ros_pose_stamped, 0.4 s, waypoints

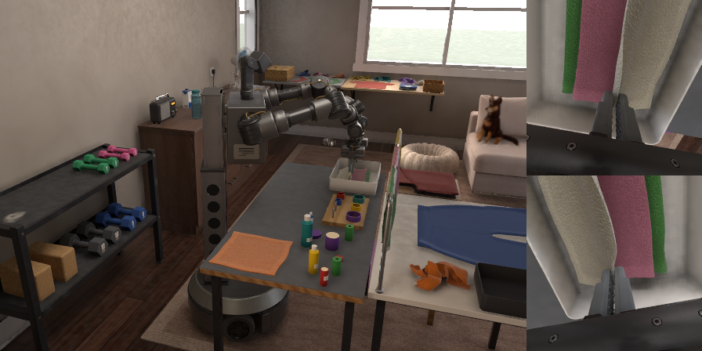R 573 -29 95, 0 0 -100, 94 -33 0, 4. L 626 123 95, 0 0 -100, -94 33 0, 7. Base. Camera 41 -2167 906, 4 93 -36, 100 -4 1
right_pose: {position: {x: 0.5727, y: -0.0288, z: 0.0952}, orientation: {x: 0.817, y: 0.577, z: -0.001, w: 0.001}}
right_gripper: {position: 0.0042}
left_pose: {position: {x: 0.6260, y: 0.1226, z: 0.0951}, orientation: {x: -0.578, y: 0.816, z: 0.002, w: 0.001}}
left_gripper: {position: 0.0066}
base: {forward: 0.0000, left: 0.0000, turn_left: 0.000}

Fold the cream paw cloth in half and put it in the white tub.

right_pose: {position: {x: 0.5918, y: -0.0358, z: 0.0812}, orientation: {x: 0.816, y: 0.578, z: 0.000, w: 0.001}}
right_gripper: {position: 0.0013}
left_pose: {position: {x: 0.6454, y: 0.1150, z: 0.0808}, orientation: {x: -0.578, y: 0.816, z: 0.002, w: 0.002}}
left_gripper: {position: 0.0078}
